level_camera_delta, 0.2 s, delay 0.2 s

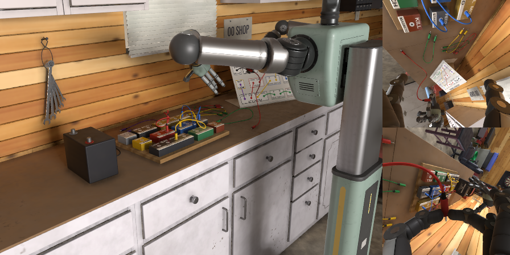R 273 366 1881, -58 55 -60, -3 -75 -66, 6, tips 0 -13 129, 23 78 145, 0 10 129, -23 78 145. L 49 368 1717, 21 64 74, -69 -44 57, 126, tips 0 76 145, 23 -102 129, 0 -74 147, -23 -102 129. Base. Camera 658, -1 33 94, 100 2 0

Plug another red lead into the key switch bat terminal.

R505440506441537474494t500509495i500500500m500486490r500500500 L500500500500500500500t500499500i500500500m500500500r500500501 B500500500
